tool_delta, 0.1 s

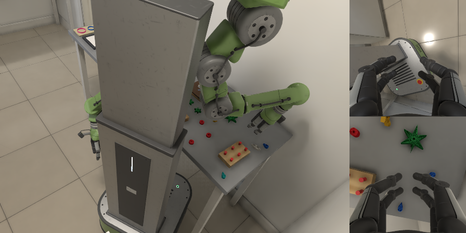R 465 795 732, -23 96 18, 59 -1 81, 22, tips 18 -19 146, 18 19 146, -18 18 146, -18 -18 146. L -230 1108 734, 9 91 -41, -44 41 80, 50, tips 18 33 147, 18 -33 147, -18 -33 147, -18 33 147. Base. Camera 1630, 10 73 68, 99 -13 0

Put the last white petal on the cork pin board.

R475456491500504505501t500500500i500499501r500500500 L500500500500500500501t500500500i500500500m500500500r500500500 B500500500
